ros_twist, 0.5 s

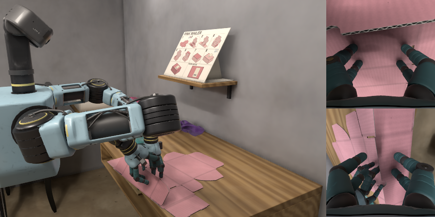R 429 -65 64, 56 0 -83, -83 1 -56, 49, tips 19 -33 131, 19 32 131, -19 30 130, -19 -33 131. L 483 32 16, 1 0 -100, 1 100 0, 80, tips 18 46 130, 19 -51 131, -19 -46 131, -19 42 131. Base. Camera 42 -861 528, 47 85 -24, 87 -49 0

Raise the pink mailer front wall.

right_twist: {linear: {x: -0.129, y: 0.001, z: 0.002}, angular: {x: -0.01, y: 0.17, z: 0.00}}
right_gripper: {position: 0.049}
right_thumb: {thumb_x: 0.000, thumb_y: 0.000, thumb_z: 0.000}
right_index: {index_x: 0.000, index_y: 0.000, index_z: 0.000}
right_middle: {middle_x: 0.000, middle_y: 0.007, middle_z: 0.002}
right_ring: {ring_x: 0.000, ring_y: 0.000, ring_z: 0.000}
left_twist: {linear: {x: 0.000, y: 0.000, z: 0.000}, angular: {x: 0.00, y: 0.00, z: 0.00}}
left_gripper: {position: 0.064}
left_thumb: {thumb_x: 0.000, thumb_y: 0.000, thumb_z: 0.000}
left_index: {index_x: 0.000, index_y: 0.010, index_z: 0.001}
left_middle: {middle_x: 0.000, middle_y: -0.001, middle_z: 0.002}
left_ring: {ring_x: 0.000, ring_y: 0.006, ring_z: -0.001}
cmd_vel: {linear: {x: 0.000, y: 0.000}, angular: {z: 0.000}}
